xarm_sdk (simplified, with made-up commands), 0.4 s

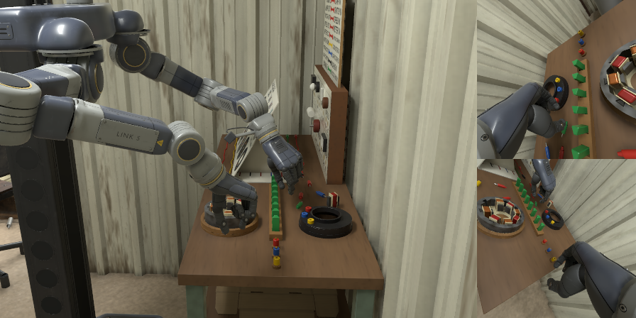R 416 -277 118, 0 0 -100, 82 58 0, 13, tips 15 27 124, 15 67 126, 6 43 74, -10 40 66, -21 39 60. L 536 30 78, 19 19 -96, -58 82 4, 12, tips 15 -28 124, 15 -67 126, 7 -43 71, -10 -40 64, -21 -39 58. Base. Camera 489 -1177 583, -6 94 -33, 100 6 -1
right.set_servo_cartesian([416.3, -276.6, 118.3, 179.9, -0.1, 125.4])
right.set_gripper_position(118)
right.move_thumb(15.4, 26.8, 124.0)
right.move_index(15.2, 66.8, 125.5)
right.move_middle(6.2, 43.5, 73.8)
right.move_ring(-10.1, 39.9, 66.0)
right.move_little(-21.1, 39.3, 59.7)
left.set_servo_cartesian([535.8, 29.9, 78.4, 177.4, 15.4, -145.4])
left.set_gripper_position(109)
left.move_thumb(14.9, -27.6, 124.4)
left.move_index(15.2, -66.8, 125.8)
left.move_middle(6.8, -42.9, 70.9)
left.move_ring(-10.2, -40.2, 64.2)
left.move_little(-21.4, -38.9, 58.2)
base.move(0.0, 0.0, 0.0)

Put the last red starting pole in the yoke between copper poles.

right.set_servo_cartesian([416.1, -276.8, 118.6, 180.0, 0.0, 125.4])
right.set_gripper_position(111)
right.move_thumb(15.2, 26.9, 124.0)
right.move_index(14.9, 66.9, 125.4)
right.move_middle(6.1, 42.9, 73.1)
right.move_ring(-10.2, 39.7, 66.0)
right.move_little(-20.7, 39.4, 59.8)
left.set_servo_cartesian([645.6, 62.7, 78.1, 179.6, 31.9, -155.3])
left.set_gripper_position(106)
left.move_thumb(14.9, -27.9, 124.4)
left.move_index(15.2, -66.6, 125.7)
left.move_middle(5.8, -42.9, 72.9)
left.move_ring(-10.2, -40.2, 66.2)
left.move_little(-20.8, -38.8, 58.9)
base.move(0.0, -0.1, 0.0)
